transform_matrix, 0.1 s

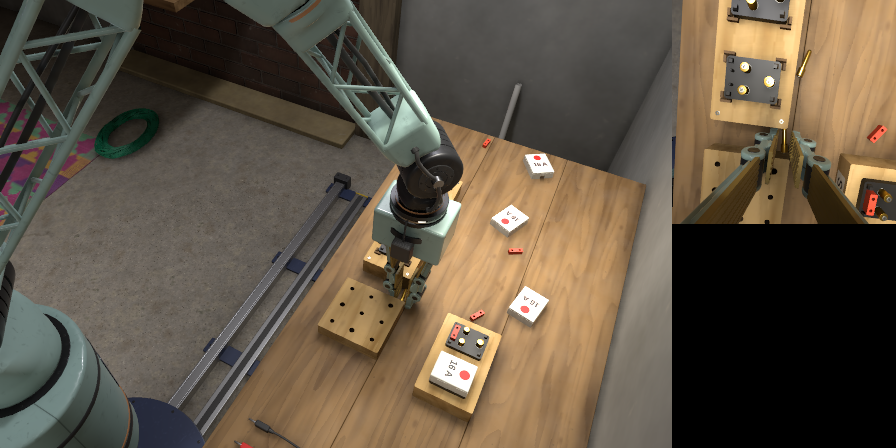R 492 -521 23, 0 0 -100, 1 -100 0, 19. Base. Camera -80 -690 886, 58 32 -75, 48 -88 0
matrix: 1.000 0.009 0.000 0.492 0.009 -1.000 0.001 -0.521 0.000 -0.001 -1.000 0.023; gripper: 0.019
base: 0.000 0.000 0.000

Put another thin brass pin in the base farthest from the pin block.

matrix: 1.000 0.008 0.001 0.492 0.008 -1.000 0.000 -0.521 0.001 0.000 -1.000 0.023; gripper: 0.002
